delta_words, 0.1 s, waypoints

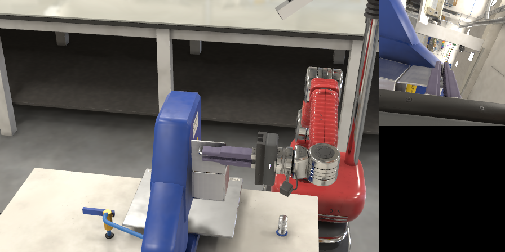R 40 769 1188, -98 0 18, -2 -99 -13, 7. Camera 1135, 0 50 86, 100 0 0

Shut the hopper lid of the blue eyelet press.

R right 2 up 4 away 13 tipnear 9 tipleft 2 close 7
